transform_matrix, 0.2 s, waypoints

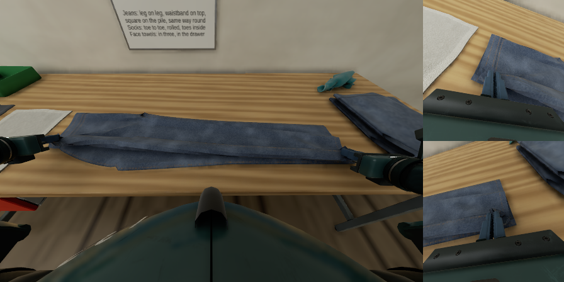R 368 -415 872, 82 -4 -57, -5 -100 0, 4. L 427 527 873, 82 10 -57, 13 -99 1, 3. Base. Head 0 48. Camera 108 0 1213, 67 0 -74, 0 -100 0
right matrix: 0.565 -0.047 0.824 0.368 -0.025 -0.999 -0.040 -0.415 0.825 0.002 -0.565 0.872; gripper: 0.004
left matrix: 0.561 0.127 0.818 0.427 0.079 -0.992 0.099 0.527 0.824 0.009 -0.567 0.873; gripper: 0.003
base: 0.000 0.000 0.000
head: -0.001 0.837

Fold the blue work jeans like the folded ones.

right matrix: 0.568 -0.055 0.821 0.368 -0.023 -0.998 -0.051 -0.418 0.823 0.010 -0.568 0.871; gripper: 0.000
left matrix: 0.559 0.141 0.817 0.426 0.081 -0.990 0.115 0.530 0.825 0.002 -0.565 0.872; gripper: 0.000
head: -0.002 0.837
